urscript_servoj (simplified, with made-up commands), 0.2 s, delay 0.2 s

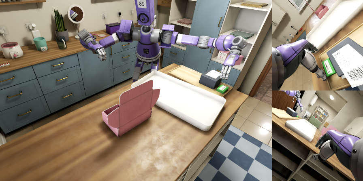R joints 82 53 -10 96 102 -85 -34, 538 -250 162, 18 33 -93, 43 82 38, 30, tips 15 25 124, 21 69 125, 4 69 126, -12 70 121. L joints 122 78 -59 48 100 -87 -65, 483 627 133, 8 14 -99, -84 54 0, 96, tips 15 10 124, 21 -103 125, 4 -104 125, -13 -104 122. Torso joints 301. Base. Camera 1552 218 685, -79 -16 -60, -22 98 3
right: servoj([1.4397, 0.9187, -0.1776, 1.6673, 1.7799, -1.4881, -0.5856])
right: rq_move(176)
right: set_thumb([0.015, 0.025, 0.124])
right: set_index([0.021, 0.069, 0.125])
right: set_middle([0.004, 0.069, 0.126])
right: set_ring([-0.012, 0.070, 0.121])
left: servoj([2.1211, 1.3651, -1.0212, 0.8371, 1.7377, -1.5153, -1.1367])
left: rq_move(0)
left: set_thumb([0.015, 0.010, 0.124])
left: set_index([0.021, -0.103, 0.125])
left: set_middle([0.004, -0.104, 0.125])
left: set_ring([-0.013, -0.104, 0.122])
set_torso([0.301])
set_base([0.000, 0.000, 0.0000])

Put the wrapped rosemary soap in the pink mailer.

right: servoj([1.4400, 0.9189, -0.1778, 1.6660, 1.7802, -1.4890, -0.5865])
right: set_middle([0.004, 0.070, 0.126])
right: set_ring([-0.012, 0.071, 0.121])
left: servoj([2.1206, 1.3662, -1.0211, 0.8399, 1.7384, -1.5146, -1.1350])
left: rq_move(1)
left: set_thumb([0.015, 0.010, 0.123])
left: set_index([0.021, -0.103, 0.124])
left: set_ring([-0.013, -0.105, 0.122])
set_base([-0.013, 0.022, -0.0311])
